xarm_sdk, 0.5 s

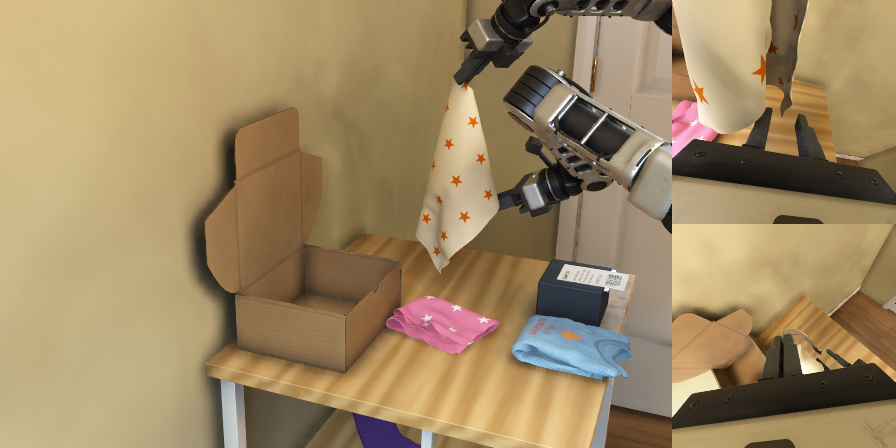R 540 42 415, 69 -7 -72, -21 -97 -10, 2. L 518 -24 164, 85 28 -44, 31 -95 0, 33. Base. Camera -257 1237 652, 64 -69 -34, -74 -68 0
right.set_servo_cartesian([539.9, 41.9, 415.4, -171.8, -43.6, -17.7])
right.set_gripper_position(19)
left.set_servo_cartesian([517.8, -24.3, 164.1, -179.6, -63.8, 17.7])
left.set_gripper_position(259)
base.move(0.0, 0.0, 0.0)

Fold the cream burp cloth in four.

right.set_servo_cartesian([539.7, 41.7, 415.4, -171.8, -43.6, -17.7])
right.set_gripper_position(0)
left.set_servo_cartesian([535.5, -14.9, 159.7, -179.7, -63.8, 17.7])
base.move(0.0, 0.1, 0.0)
